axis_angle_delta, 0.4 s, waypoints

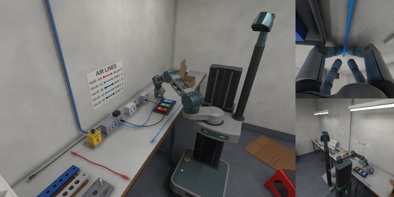R -271 -588 27, -59 -14 -80, -39 -81 43, 28, tips 0 -23 157, 24 0 157, 0 24 158, -24 0 158. Base. Camera 1150 93 822, -76 -45 -47, -51 86 -1

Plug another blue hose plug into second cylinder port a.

position: 0.0 0.0 0.0; gripper: 1.4; thumb: 0.0 0.8 0.0; index: -0.6 0.0 0.0; middle: 0.0 -0.8 0.0; ring: 0.8 0.0 0.0
base: 0.0 0.0 0.0
